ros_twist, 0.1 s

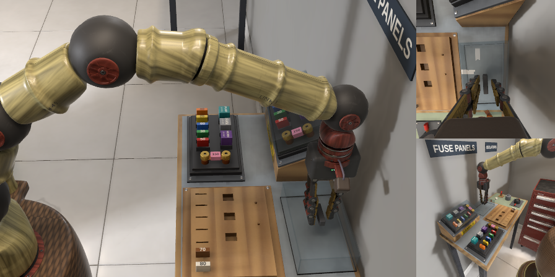R 710 120 59, 0 0 -100, 99 16 0, 30. Camera 548 -599 906, -8 73 -68, 99 10 0

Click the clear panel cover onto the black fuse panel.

twist: {linear: {x: 0.000, y: -0.004, z: -0.001}, angular: {x: -0.01, y: 0.00, z: 0.04}}
gripper: {position: 0.000}
